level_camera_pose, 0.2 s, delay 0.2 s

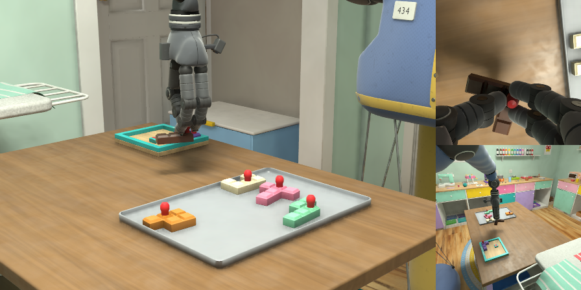R -66 298 1236, -2 100 0, 46 1 -89, 1, tips 0 -13 176, 15 10 178, -15 11 178. Camera 408, 0 27 96, 100 1 0
R484574559498600500546501411001t500500500i500500500m500500500

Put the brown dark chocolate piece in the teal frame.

R474574583499600502482502402000t500502499i500499500m500497499
